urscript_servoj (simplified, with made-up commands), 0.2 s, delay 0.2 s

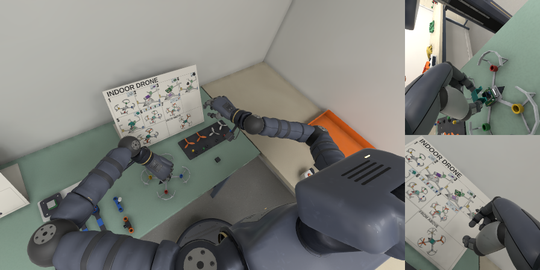R joints 59 40 -67 122 10 -59 59, 577 -50 203, 55 19 -81, 73 36 58, 9, tips 16 30 124, 15 64 125, 6 43 74, -10 40 66, -21 39 60. L joints 69 58 -85 102 121 -74 -125, 418 185 54, 19 -36 -91, 88 48 -1, 8, tips 16 -30 124, 16 -61 126, 7 -45 63, -10 -43 56, -22 -42 51. Torso joints 718. Base. Camera 117 285 845, 45 -34 -83, -39 -91 16
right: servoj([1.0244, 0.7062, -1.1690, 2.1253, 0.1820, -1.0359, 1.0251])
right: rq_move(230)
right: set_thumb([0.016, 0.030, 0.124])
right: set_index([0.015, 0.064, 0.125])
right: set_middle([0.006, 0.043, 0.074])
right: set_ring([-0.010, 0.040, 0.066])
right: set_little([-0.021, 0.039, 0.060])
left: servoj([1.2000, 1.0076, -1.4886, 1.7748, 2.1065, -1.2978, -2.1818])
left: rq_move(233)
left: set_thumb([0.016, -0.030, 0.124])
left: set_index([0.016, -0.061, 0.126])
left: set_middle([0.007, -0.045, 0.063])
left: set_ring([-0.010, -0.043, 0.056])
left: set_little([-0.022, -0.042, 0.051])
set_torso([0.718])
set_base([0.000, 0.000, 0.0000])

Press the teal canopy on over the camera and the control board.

right: servoj([1.0243, 0.7063, -1.1689, 2.1247, 0.1823, -1.0350, 1.0251])
right: rq_move(229)
right: set_middle([0.006, 0.044, 0.074])
right: set_ring([-0.010, 0.041, 0.066])
right: set_little([-0.021, 0.039, 0.059])
left: servoj([1.1937, 1.0022, -1.4882, 1.7635, 2.1106, -1.3043, -2.1997])
left: rq_move(255)
left: set_thumb([0.016, -0.041, 0.122])
left: set_index([0.017, -0.050, 0.122])
set_base([0.000, 0.000, -0.0001])
